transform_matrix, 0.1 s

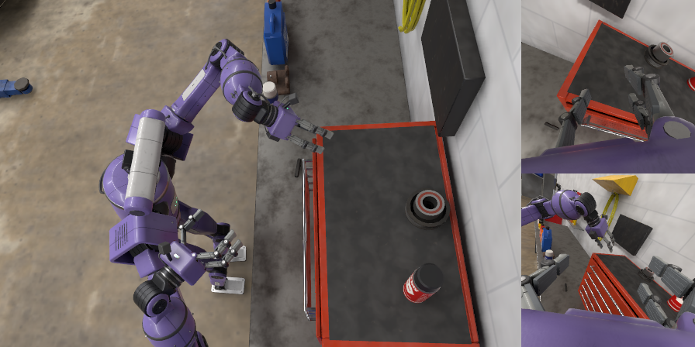R 346 -215 1550, 61 79 -7, 78 -59 20, 128. L 605 95 1457, 76 -4 -64, 35 -81 47, 70. Camera 626 -554 2542, -16 43 -89, 99 4 -16
right matrix: -0.117 0.785 0.609 0.346 0.175 -0.587 0.790 -0.215 0.978 0.199 -0.068 1.550; gripper: 0.128
left matrix: 0.540 0.352 0.765 0.605 0.583 -0.811 -0.039 0.095 0.607 0.467 -0.643 1.457; gripper: 0.070

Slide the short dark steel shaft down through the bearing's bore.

right matrix: -0.116 0.784 0.610 0.345 0.176 -0.588 0.789 -0.216 0.978 0.199 -0.069 1.550
left matrix: 0.538 0.459 0.707 0.562 0.679 -0.733 -0.041 0.129 0.500 0.502 -0.706 1.452; gripper: 0.067
